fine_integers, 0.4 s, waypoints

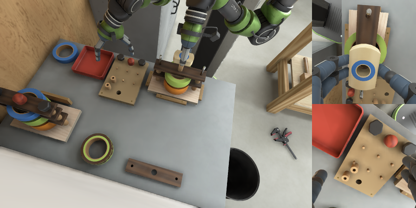R 503 -238 955, 5 1 -100, -83 55 -4, 120, tips 0 -69 146, 12 68 147, -12 68 147. L 399 13 1028, -5 0 -100, 94 33 -4, 38, tips 0 27 144, 12 -28 146, -12 -28 146. Base. Camera 820 149 1521, -38 -20 -91, -58 82 6
50265,-23760,95532,-14654,27217,-263,12003,0,-6907,14556,1151,6835,14684,-1151,6778,14704,39898,1342,102768,-17986,-25272,365,3809,0,2721,14440,1152,-2803,14638,-1152,-2793,14648,0,0,0

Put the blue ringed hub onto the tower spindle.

50330,-23777,95449,-14680,27215,-259,12008,0,-6913,14551,1151,6848,14688,-1152,6760,14707,39833,1393,101955,-17978,-25271,385,2370,0,724,13757,1151,-1058,14174,-1152,-1048,14155,10,4,0
